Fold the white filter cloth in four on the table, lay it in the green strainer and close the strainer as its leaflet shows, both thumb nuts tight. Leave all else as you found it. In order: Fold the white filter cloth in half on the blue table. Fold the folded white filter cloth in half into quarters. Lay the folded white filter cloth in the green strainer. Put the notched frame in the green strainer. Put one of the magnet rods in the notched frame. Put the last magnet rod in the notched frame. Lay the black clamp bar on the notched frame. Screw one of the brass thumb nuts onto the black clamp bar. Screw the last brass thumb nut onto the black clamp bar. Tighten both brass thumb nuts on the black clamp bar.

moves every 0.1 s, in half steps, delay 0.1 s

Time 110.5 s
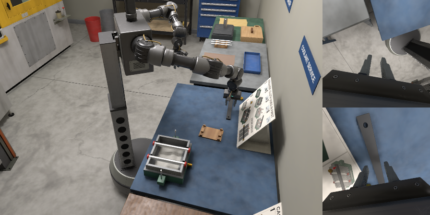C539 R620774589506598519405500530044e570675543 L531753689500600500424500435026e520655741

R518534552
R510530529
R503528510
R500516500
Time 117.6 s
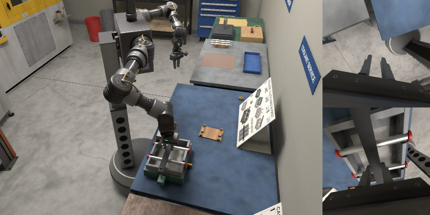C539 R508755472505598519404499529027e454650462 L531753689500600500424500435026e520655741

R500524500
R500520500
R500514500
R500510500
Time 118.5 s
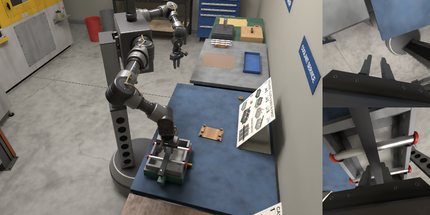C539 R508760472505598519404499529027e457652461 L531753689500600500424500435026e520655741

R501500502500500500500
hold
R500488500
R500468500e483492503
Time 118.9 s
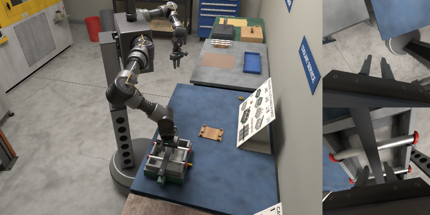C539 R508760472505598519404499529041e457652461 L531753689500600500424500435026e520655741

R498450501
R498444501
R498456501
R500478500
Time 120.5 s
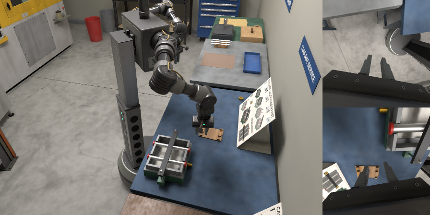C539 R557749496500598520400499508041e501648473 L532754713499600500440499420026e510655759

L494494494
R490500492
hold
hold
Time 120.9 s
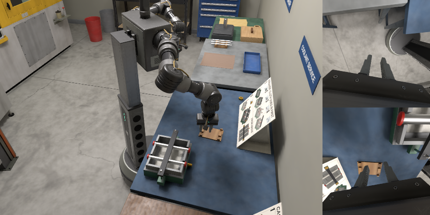C539 R559749498500598520400499506041e509647476 L531753714500600500442500419026e509655763

hold
hold
hold
hold
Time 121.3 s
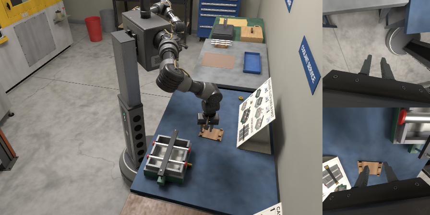C539 R561749499500598520400499505041e510647476 L531753715499600500442500418026e508655763

hold
hold
R530506542497498499500
R559514581496496500500
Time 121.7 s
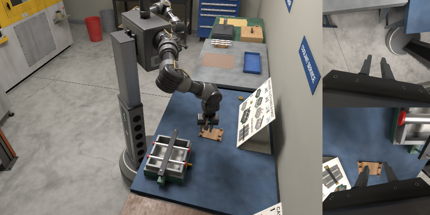C539 R561749499500598520400499505041e510647476 L531753715500600500442500418026e508655763

R578518605495494499500
R578518602495494499503e618528517
R575518602495494499500
R573516601497494499500
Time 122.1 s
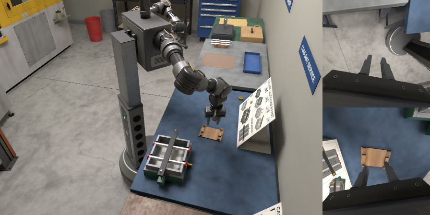C539 R576753520500599516400500501044e530652478 L531753715499600500442500418026e508655763

R571516602497494499500
R574516603495496499500
R574518603495496499500
R573518601496494500500
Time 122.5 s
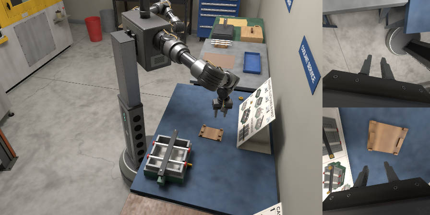C539 R591757540500599512400500498044e557655487 L531753715500600500442500418026e508655763

R574516603496494500500
R573516601495494499503e606510597
R574516603496494498500e595510604
R575516602496494498500e587506609
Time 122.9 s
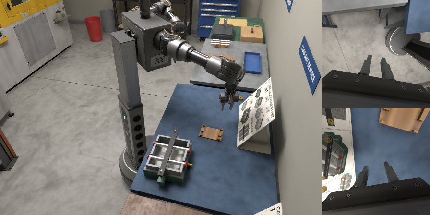C539 R606761561500600509400500493044e581658505 L531753715500600500442500418026e508655763

R573518601495494499500e576512613
R574516600495494499500e567514618
R573516601495496499500
R572518599495496499500
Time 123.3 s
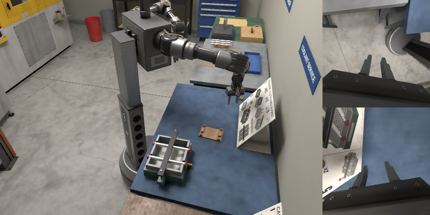C539 R621764582500600506401500489047e597660529 L531753715500600500442500418026e508654763

R573516601495494499500
R573516601496494500500
R572516599496494500500
R567516591496494498500
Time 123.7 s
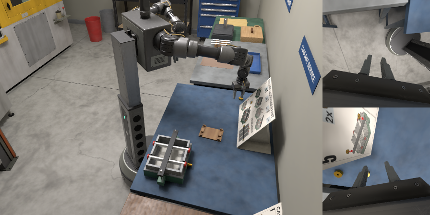C539 R636768602499600502401499486047e606664556 L531753715500600500442500418026e508655763

R551512569496496498500
R531506544
R515502517
R505500504
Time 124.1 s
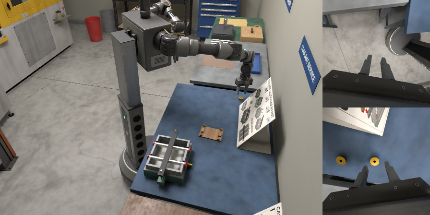C539 R645770615499600500401499483047e606669579 L531753715500600500442500418026e508655763

hold
hold
hold
R500500500
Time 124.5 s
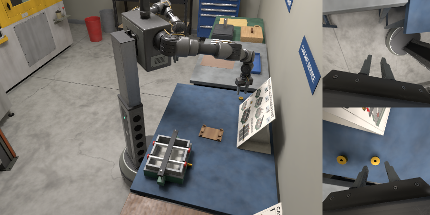C539 R645770615500600500401500483047e606669580 L531753715500600500442500418026e508655763

R502506499
R504534495499498498500
R505560492
R504562495
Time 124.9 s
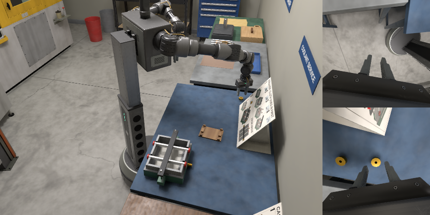C539 R646774615500600500402500483047e605671581 L531753715500600500442500418026e508655763

R503544498
R501522502
hold
R498500501
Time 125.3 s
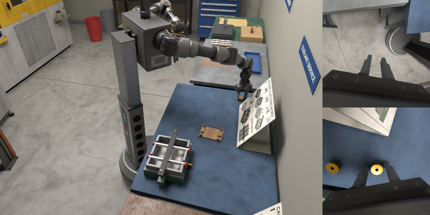C539 R647782614500600500402500483047e603679586 L531753715500600500442500418026e508655763

R500500500500500500460
R500500500500500500460
R500500500500500500460
R500500500500500500470
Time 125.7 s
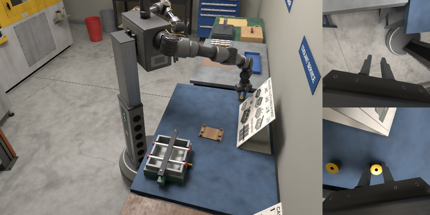C539 R646782614500600500402500483029e602679586 L531753715500600500442500418026e508655763

R500496500
R500480500
R500462500e512462481
R500450500
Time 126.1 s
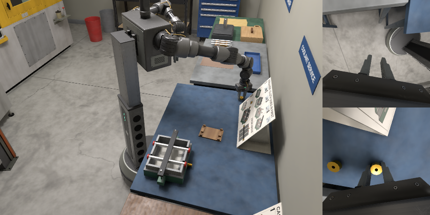C539 R647780615500600500402500482029e603678585 L531753715499600500442500418026e508655763

R499452498
R498470501
R500488500
R498498501500500500500
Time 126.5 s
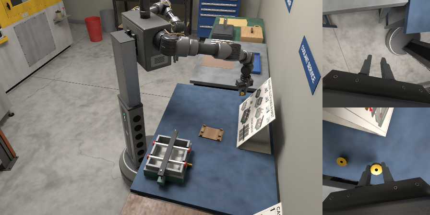C539 R646772615500600500402500483029e605670582 L531753715500600500442500418026e508655763

hold
hold
hold
R500470500
R500446500
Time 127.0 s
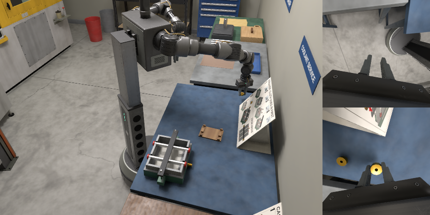C539 R646772615500600500402500483029e605670581 L531753715500600500442500418026e508655763

R502452499
hold
R498498501
hold
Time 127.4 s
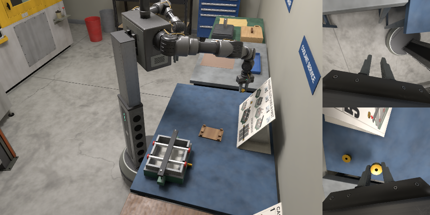C539 R646765614501600500402501483029e607665578 L531753715500600500442500418026e508655763

hold
hold
B499500500
B491500500
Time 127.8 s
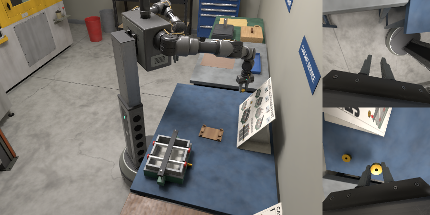C539 R646765615500600500402500483029e606665579 L531753715500600500442500418026e508655763

B476500500
B460500498
B450500496
B448501496
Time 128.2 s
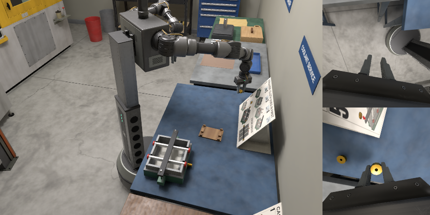C539 R640766613499600499402499482029e599665575 L524754712499600500443499418026e499655759

B451501497
B463501499
B479500501
B494500499
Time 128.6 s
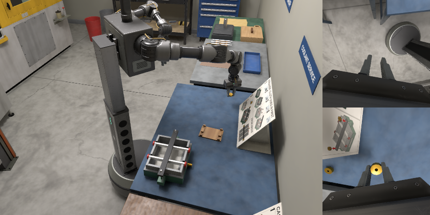C539 R619763600501600500401502483029e581665565 L504752700500600501442501419026e483655749

B502500495
B504500488
B504500481
B505500473
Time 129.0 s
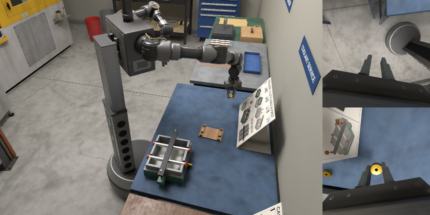C539 R621765598500600499401500485029e580665562 L508754701499600500441499420026e485655748

R497498495 L498498497 B507500466
B508500460
B510500454
R502502499 B511500448
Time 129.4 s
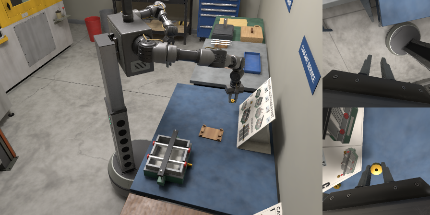C539 R621764581501600499400501494029e577665550 L517753694500600500433500426026e500655744

L498498497 B512500442
B512500436
R498498497 L501498497 B513500432
B514499427
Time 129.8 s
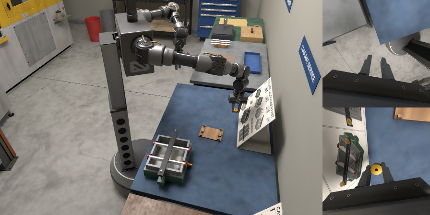C539 R619765554500600499401500510029e571665530 L535753682500600500422500438026e527655734

R502500499500502500500 B515499422
R501500497 B516499421
B517499419
B517499415
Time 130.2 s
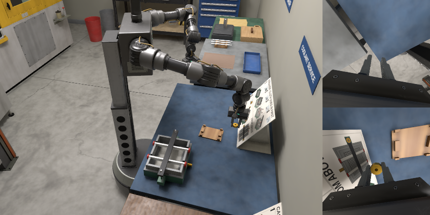C539 R609765518500600499406500533029e556665506 L556753662500600500410500456026e559655715

B517499412
B517499413
B518499411
B517499412
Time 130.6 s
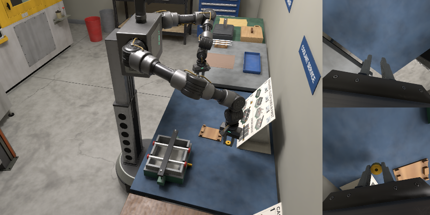C539 R588765482500600499417500555029e534665482 L573753634500600500402500480026e589655685

B518499410
B517499412
B517499415
B517499416
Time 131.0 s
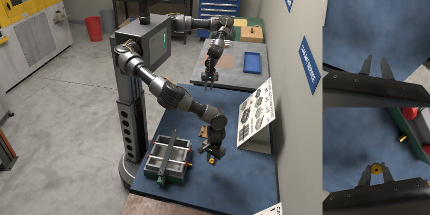C539 R559765451500600499433500574029e507665465 L582753602500600501400500505026e610655647

B516499419
B515499422
B515499426
B514499430
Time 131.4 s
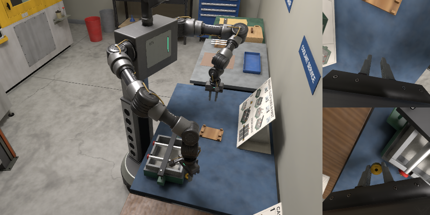C539 R525765430500600499453500588029e478665456 L584753572500600501404500528026e621655609

B513499434
R501500502 B512499441
B511499447
B510499452
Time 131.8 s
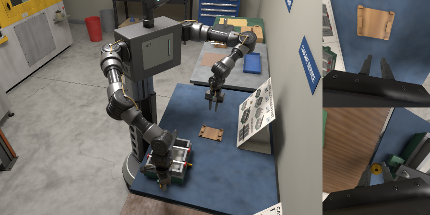C539 R495765419500600500470500595029e454665454 L579753547500600501411500546026e624655576

B508499458
R501498502 L499500503 B507499465
B506499471
R503498501 B505500478
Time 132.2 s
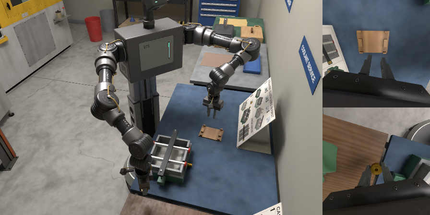C539 R474765415500600500483500598029e438665455 L574753531500600501418500557026e622655555

B503500486
R504498502500498500500 L504500502 B502500492
hold
hold
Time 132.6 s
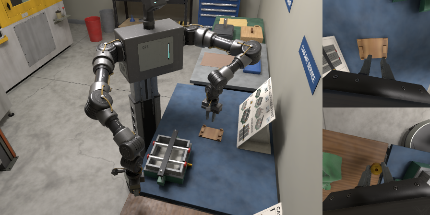C539 R467765414500600500487500599029e432665456 L572753526500600501421500561026e620655547

R500498500
hold
hold
L530480534500502500503
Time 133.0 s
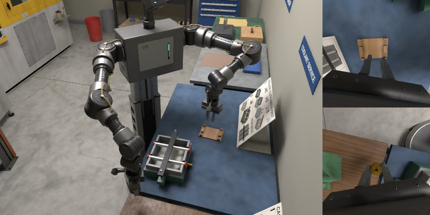C539 R467765414500600500487500599029e432665456 L572753526500600500421500561026e621655547

L560460569500504500505
L581462596500506500500
L583478602500506500504
L583490602500506500500e557490641
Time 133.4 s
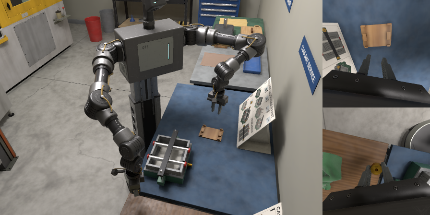C539 R467765414500600500486500599029e432665456 L584747540500600500423500563034e630651561

L583496599500506500503e549494658
L582498597500506500500e535498666
L583500599500504500503
L586500600502506499500
